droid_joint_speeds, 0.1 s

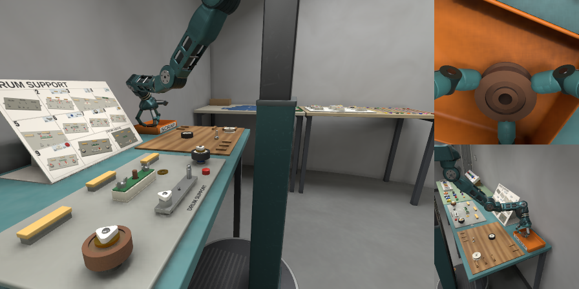R joints 14 38 56 -42 -86 -101, 556 -205 22, -2 -5 -100, 6 100 -5, 52, tips 0 -35 145, 29 17 140, -29 17 140. Torso joints 743. Base. Camera -166 719 234, 33 -90 -28, -94 -34 -1

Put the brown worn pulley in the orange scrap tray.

[0.00, 0.03, -0.20, -0.01, 0.12, 0.11, 0.75, 0.000, 0.000, 0.000, 0.000, 0.000, 0.000, 0.000, 0.000, 0.000, 0.000, 0.000, 0.000, 0.00]
